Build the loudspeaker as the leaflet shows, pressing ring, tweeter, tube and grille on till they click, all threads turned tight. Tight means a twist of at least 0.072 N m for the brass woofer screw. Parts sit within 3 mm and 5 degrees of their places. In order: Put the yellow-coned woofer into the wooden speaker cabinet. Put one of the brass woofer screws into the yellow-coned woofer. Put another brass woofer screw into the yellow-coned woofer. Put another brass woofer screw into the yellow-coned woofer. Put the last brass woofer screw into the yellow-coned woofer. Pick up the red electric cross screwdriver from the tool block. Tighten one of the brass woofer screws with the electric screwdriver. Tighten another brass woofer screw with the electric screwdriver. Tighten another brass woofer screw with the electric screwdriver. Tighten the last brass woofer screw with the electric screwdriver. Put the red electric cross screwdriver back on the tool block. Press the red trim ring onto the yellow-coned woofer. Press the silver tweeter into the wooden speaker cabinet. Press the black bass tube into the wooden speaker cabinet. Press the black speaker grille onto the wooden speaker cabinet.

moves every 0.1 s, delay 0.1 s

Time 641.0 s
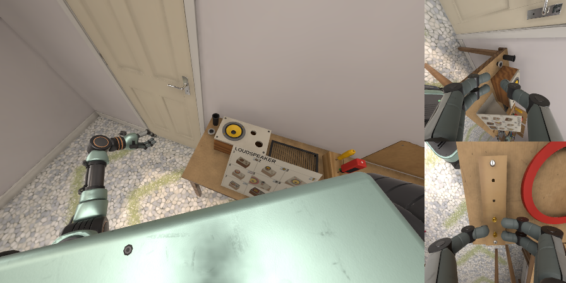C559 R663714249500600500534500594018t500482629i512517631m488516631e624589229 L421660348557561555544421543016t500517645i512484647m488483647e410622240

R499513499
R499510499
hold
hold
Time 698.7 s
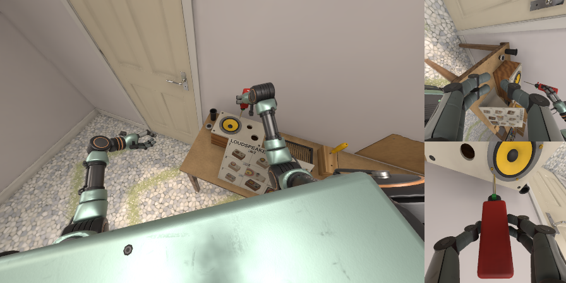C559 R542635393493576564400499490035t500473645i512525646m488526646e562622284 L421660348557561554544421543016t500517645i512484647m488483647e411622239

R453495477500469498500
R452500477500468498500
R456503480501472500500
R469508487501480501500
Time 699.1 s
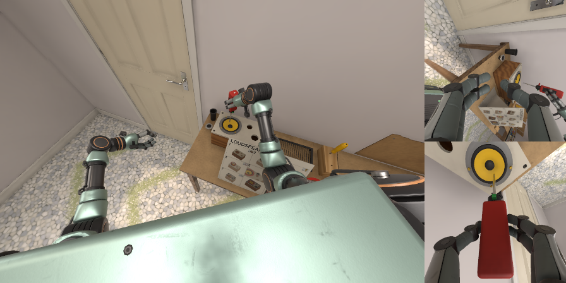C559 R520634384466577555415501447035t500473645i512526646m488526646e556623281 L421660348557561555544421543016t500517645i512484647m488483647e411622239

R482512492500488501500
R493508496
R499502498500499500500
hold
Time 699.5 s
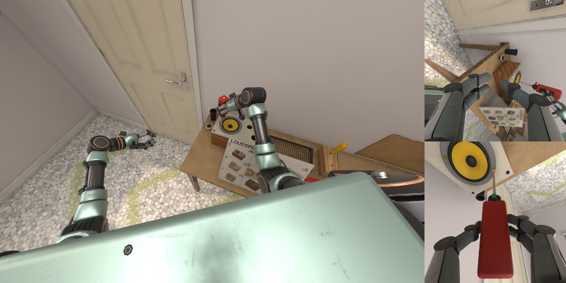C559 R515638382460577550422500438035t500473645i512526646m488526646e555623280 L421660348557561554544421543016t500517645i512484647m488483647e411622239

hold
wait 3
R502498499
hold
hold
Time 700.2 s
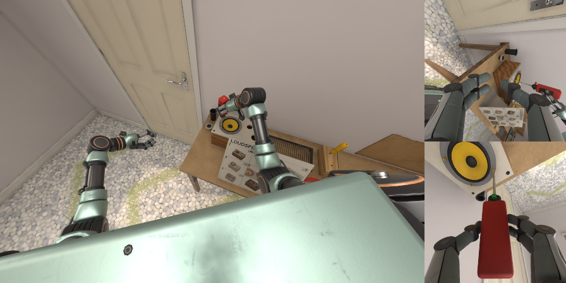C559 R515638382460577550422500438035t500473645i512526646m488526646e555623280 L421660348557561555544421543016t500517645i512484647m488483647e411622239

R501499498
hold
hold
R500502498501500500500t500538481i500471489
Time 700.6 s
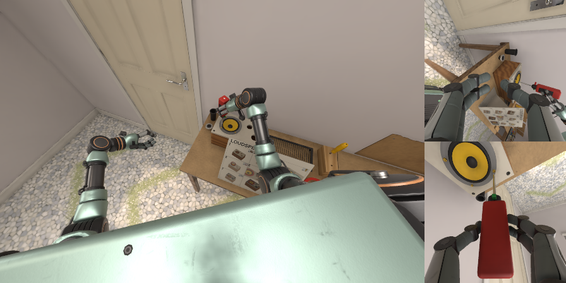C559 R515639382460577551422500438035t500473645i512526646m488526646e555623280 L421660348557561555544421543016t500517645i512484647m488483647e411622239

R500506498502500500500
R500508497
R500506498
R501505498
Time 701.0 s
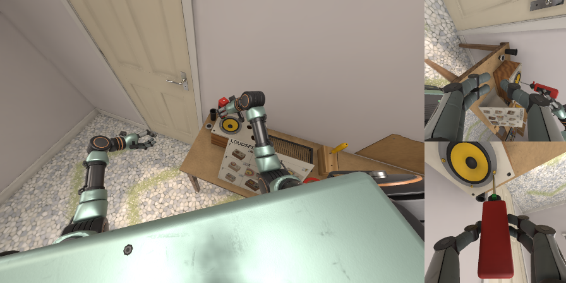C559 R515642382461576552422501438035t500473645i512526646m488526646e555624278 L421660348557561555544421543016t500517645i512484647m488483647e411622239

R501504499
R501504499
R501505498
R501506498
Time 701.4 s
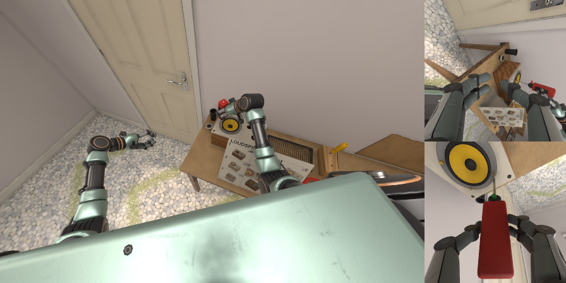C559 R515644382460575552422501438035t500474645i512526646m488526646e555625278 L421660348557561555544421543016t500517645i512484647m488483647e411622240

R501508498500500500500
R501509499
hold
hold
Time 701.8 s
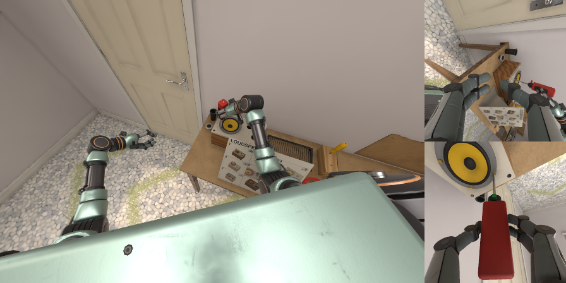C559 R515644383460575553422502438035t500474645i512526646m488526646e555625278 L421660348557561555544421543016t500517645i512484647m488483647e411622241

hold
hold
hold
hold
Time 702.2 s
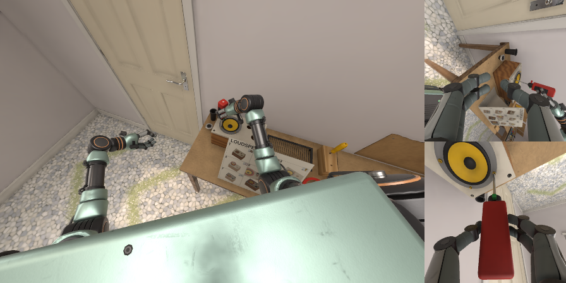C559 R515644383460575553422502438035t500474645i512526646m488526646e555625278 L421660348557561555544421543016t500517645i512484647m488483647e411622241

R502509498
hold
hold
hold
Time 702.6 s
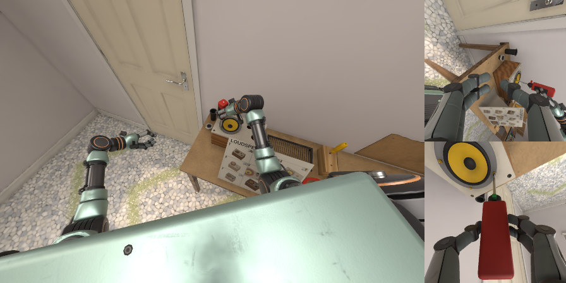C559 R515644383460575553422502438035t500474645i512526646m488526646e555625278 L421660348557561555544421543016t500517645i512484647m488483647e411622241

hold
hold
hold
hold
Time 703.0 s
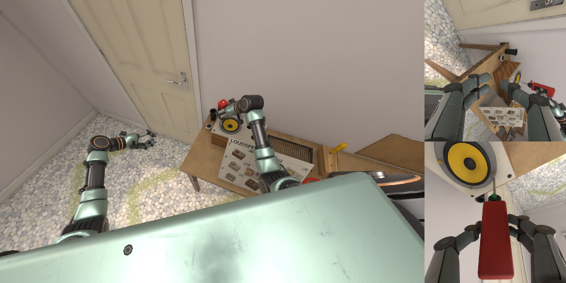C559 R515645383460575553422502438035t500474645i512526646m488526646e555625278 L421660348557561555544421543016t500517645i512484647m488483647e411622241

hold
R502508498
hold
hold
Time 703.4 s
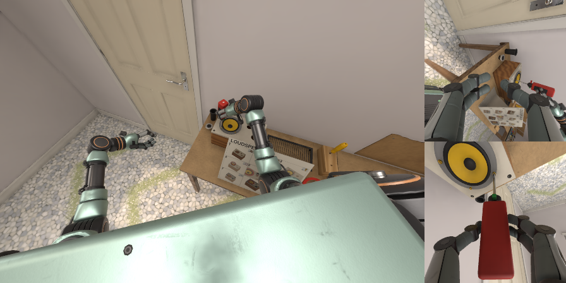C559 R515645383460575553422502438035t500474645i512526646m488526646e555625278 L421660348557561555544421543016t500517645i512484647m488483647e411622241

R501508499
hold
hold
R502508498
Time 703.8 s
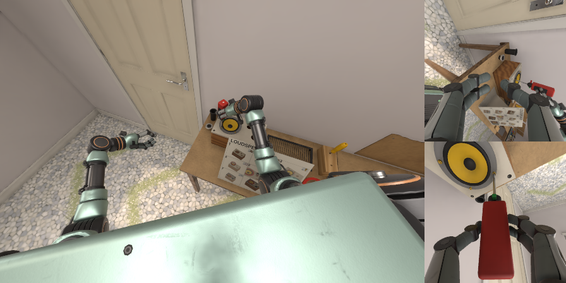C559 R515645383460575553422502438035t500474645i512526646m488526646e555625278 L421660348557561555544421543016t500517645i512484647m488483647e411622240

hold
hold
hold
R502508499
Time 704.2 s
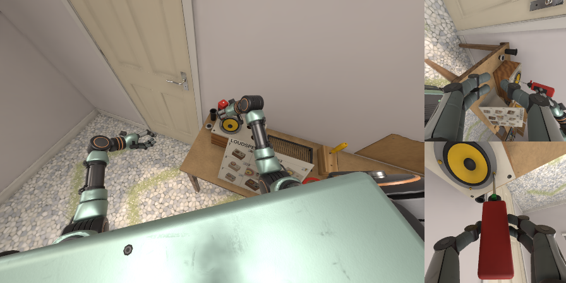C559 R515645383459575553422502437035t500474645i512526646m488526646e555625278 L421660348557561555544421543016t500517645i512484647m488483647e411622240

hold
hold
hold
hold
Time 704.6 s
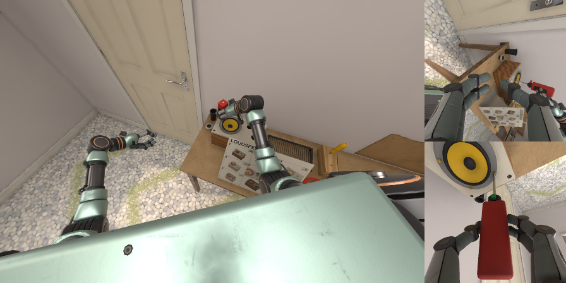C559 R515645383459575552423502436035t500473645i512525645m488526645e556625278 L421660348557561555544421543016t500517645i512484647m488483647e411622240

hold
R502506498
R502503498i500472490
R502501498
R502499498499501500500
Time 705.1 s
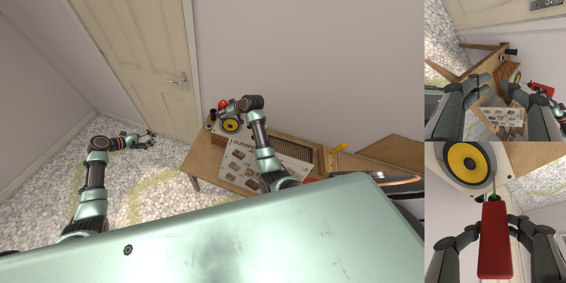C559 R515645382459575552423502436035t500473645i512525645m488526646e556625278 L421660348557561555544421543016t500517645i512484647m488483647e411622240

R502499498500499500500
R502498499500497500500
R502498499500495500500
R502498499500495500500
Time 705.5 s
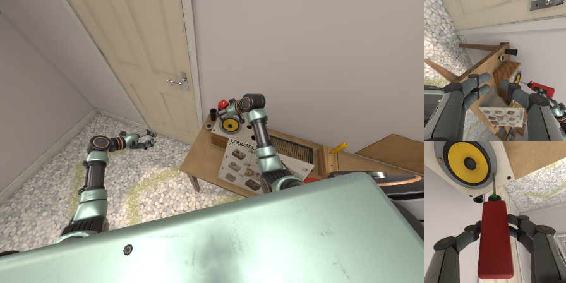C559 R515645382456576549426502432035t500474645i512526646m488526646e558624279 L421660348557561555544421543016t500517645i512484647m488483647e411622239

R502498499500497500500
hold
hold
R500493499
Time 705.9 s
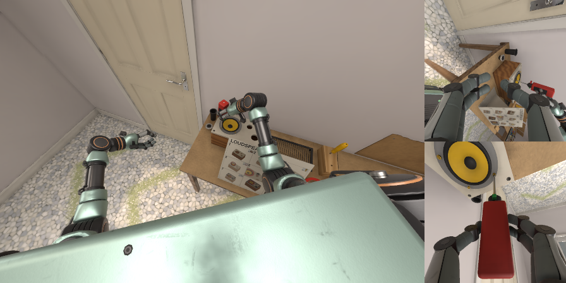C559 R515645382455576547428501430035t500474645i512526646m488526646e559624279 L421660348557561555544421543016t500517645i512484647m488483647e411622239

R500488498
R501484499
R501482500
R503478504500503500500
